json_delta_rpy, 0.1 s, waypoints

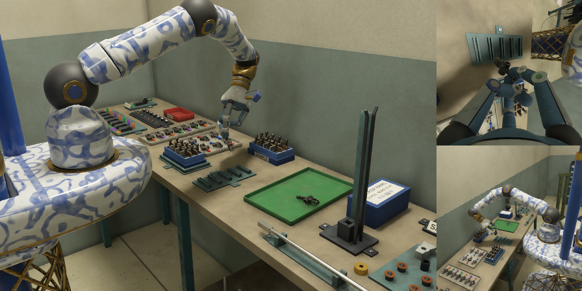R 499 37 118, -53 -25 -81, -78 53 35, 15, tips 0 28 101, 8 4 144, -8 4 144. Base. Camera -178 -898 539, 53 77 -37, 81 -58 -4

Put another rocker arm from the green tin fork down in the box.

{"arm": {"position": {"x": -9.7, "y": 27.1, "z": 6.8}, "rotation": {"roll": 7.8, "pitch": 3.9, "yaw": 3.6}, "grip": 0.00, "thumb": {"thumb_x": 0.0, "thumb_y": 0.1, "thumb_z": -0.1}, "index": {"index_x": -10.9, "index_y": -1.2, "index_z": -5.2}, "middle": {"middle_x": 10.3, "middle_y": -0.5, "middle_z": -4.9}}, "base": {"forward": 0.1, "left": 0.6, "turn_left": 0.0}}
